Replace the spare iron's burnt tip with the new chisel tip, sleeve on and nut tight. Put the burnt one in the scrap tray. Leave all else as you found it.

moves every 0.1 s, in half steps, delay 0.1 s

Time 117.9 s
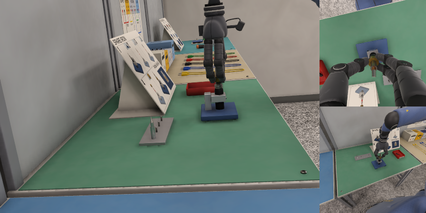C515 R536554519500600500455500411016t500480676i515517678m485518678e589440612

R501498496500594500500e493514507
R499498496500586500500
R501498496500568500500
R499498496500538500500
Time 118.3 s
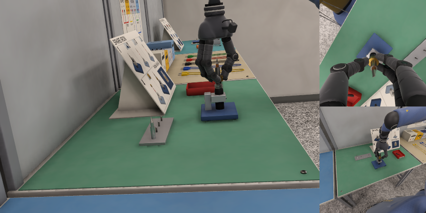C515 R536554518500600500409500459016t500480676i515516678m485518678e587442613

hold
hold
Rt500520491i500484493m500484494
R500498498502496500500t500509497i500493498m500493498
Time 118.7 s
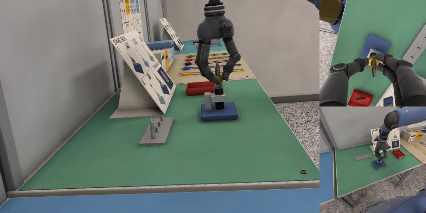C515 R536554518500600500403500476016t500480676i515516678m485518678e587443613

Rt500499500i500501500m500501500
R502498498500492500500t500499500i500502500m500502500
R502498500500478500500t500498500i500503500m500503500
R502498500500460502500t500497500i500504500m500504500e506496501
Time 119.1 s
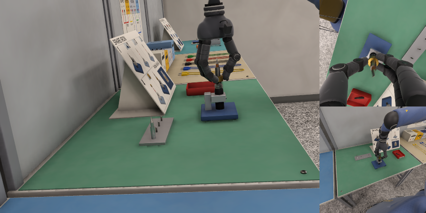C515 R536554518500600500404500471020t500477676i515519678m485520678e587443613

R500498498500434502500t500495500i500508500m500506500
R500498498500412500500t500495500i500508500e510490498
R500498500500402500500t500498500i500504500m500503500
R500498498500402500500e510490498
